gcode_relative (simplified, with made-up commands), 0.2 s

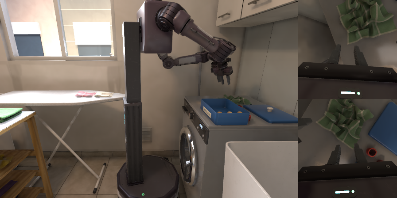R 589 -47 167, 39 5 -92, 43 -89 14, 34. L 628 81 165, 37 1 -93, -60 -77 -24, 34. Base. Camera -231 -1049 407, 21 93 -30, 97 -23 0

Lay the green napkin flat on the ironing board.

T1 G91 G1 X0.5 Y0.0 Z-18.7
T2 G91 G1 X-0.1 Y0.7 Z-18.1
